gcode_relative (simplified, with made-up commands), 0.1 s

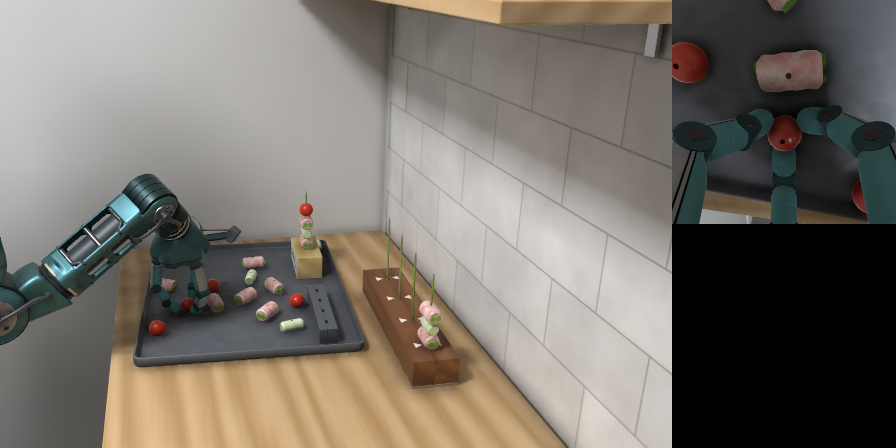R 374 170 23, 6 12 -99, -46 -88 -14, 22, tips 0 -18 154, 17 10 154, -17 10 154. Base. Camera 355 -980 587, 22 91 -35, 97 -24 1

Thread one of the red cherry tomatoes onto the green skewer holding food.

G91 G1 X0.0 Y0.0 Z0.0 A0.0 B0.0 C0.0 S7.2
M100 (index) -0.2 -1.1 -0.4
